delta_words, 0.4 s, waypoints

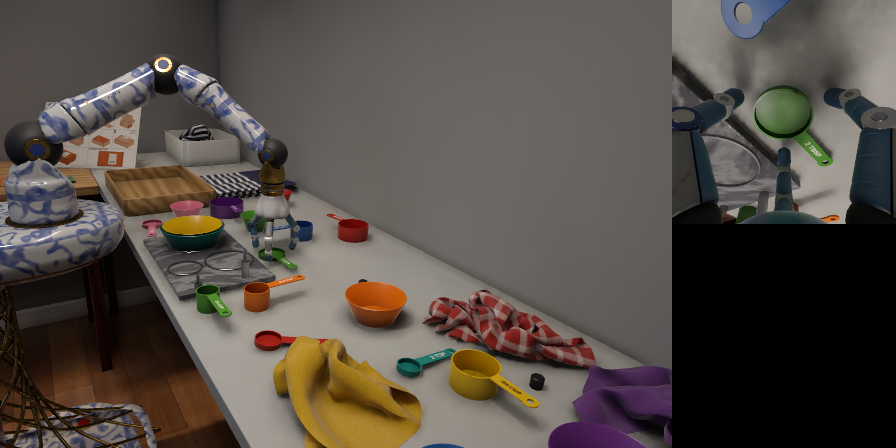R -147 478 1176, 0 100 0, 85 1 -52, 94, tips 0 -55 146, 48 28 147, -48 28 147. Base. Camera 503, 1 33 95, 100 -4 0

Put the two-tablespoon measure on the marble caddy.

R left 1 down 9 tipaway 0 close 11t500503500i494497500m506496500 B500500500
